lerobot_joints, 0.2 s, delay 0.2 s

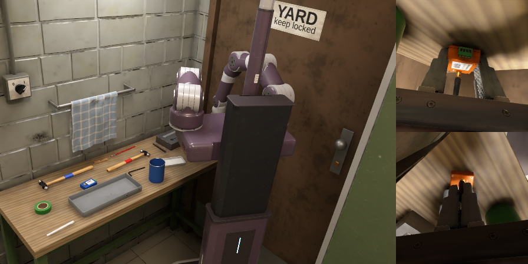R joints -12 55 35 73 -1 17 -80, 458 -102 70, 1 0 -100, -100 -5 -1, 7. L joints -15 83 26 43 62 46 -139, 466 -66 20, -15 -62 -77, 98 -22 -1, 39. Torso joints 862. Base. Camera -1143 556 1011, 84 -29 -47, -27 -96 11
{"right_j1.pos": -12.5, "right_j2.pos": 55.0, "right_j3.pos": 34.6, "right_j4.pos": 73.1, "right_j5.pos": -0.5, "right_j6.pos": 16.6, "right_j7.pos": -80.0, "right_grip.pos": 8, "left_j1.pos": -14.9, "left_j2.pos": 83.5, "left_j3.pos": 26.4, "left_j4.pos": 42.6, "left_j5.pos": 62.1, "left_j6.pos": 46.1, "left_j7.pos": -139.4, "left_grip.pos": 41, "t1.pos": 862.2, "forward.pos": 0.0, "left.pos": 0.0, "turn_left.pos": 0.0}

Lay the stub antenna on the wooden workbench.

{"right_j1.pos": -12.5, "right_j2.pos": 55.3, "right_j3.pos": 34.5, "right_j4.pos": 72.8, "right_j5.pos": -0.5, "right_j6.pos": 16.8, "right_j7.pos": -80.0, "right_grip.pos": 8, "left_j1.pos": -14.9, "left_j2.pos": 83.4, "left_j3.pos": 26.4, "left_j4.pos": 42.6, "left_j5.pos": 62.0, "left_j6.pos": 46.2, "left_j7.pos": -139.4, "left_grip.pos": 56, "t1.pos": 862.2, "forward.pos": 0.1, "left.pos": -0.1, "turn_left.pos": 0.0}
